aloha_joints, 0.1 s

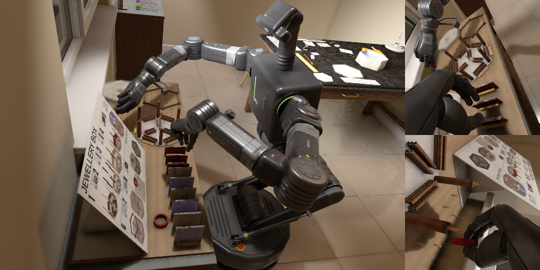R joints 91 42 -84 97 65 -31 -44, 654 -89 104, 79 0 -62, 0 100 0, 8, tips 15 35 124, 24 58 126, 6 57 125, -10 41 61, -21 40 56. L joints 112 65 -93 120 112 -59 -23, 419 174 137, 0 0 -100, -26 97 0, 20, tips 15 -29 124, 23 -64 125, 6 -64 125, -10 -40 66, -22 -40 60. Torso joints 169. Base. Camera 585 923 775, -22 -76 -61, -98 17 14
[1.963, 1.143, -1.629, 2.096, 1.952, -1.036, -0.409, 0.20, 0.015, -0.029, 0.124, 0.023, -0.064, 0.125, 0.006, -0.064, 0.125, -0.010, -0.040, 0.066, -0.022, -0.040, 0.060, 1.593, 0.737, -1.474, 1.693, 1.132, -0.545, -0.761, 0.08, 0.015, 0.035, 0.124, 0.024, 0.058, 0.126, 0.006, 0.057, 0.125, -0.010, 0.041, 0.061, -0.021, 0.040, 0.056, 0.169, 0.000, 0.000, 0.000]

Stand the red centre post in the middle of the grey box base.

[1.962, 1.142, -1.629, 2.096, 1.952, -1.036, -0.409, 0.20, 0.015, -0.029, 0.124, 0.023, -0.064, 0.125, 0.006, -0.064, 0.125, -0.010, -0.040, 0.065, -0.021, -0.040, 0.059, 1.602, 0.796, -1.436, 1.901, 1.058, -0.680, -0.577, 0.00, 0.015, 0.039, 0.123, 0.023, 0.055, 0.124, 0.006, 0.055, 0.124, -0.010, 0.041, 0.061, -0.020, 0.040, 0.056, 0.169, 0.000, 0.000, 0.000]
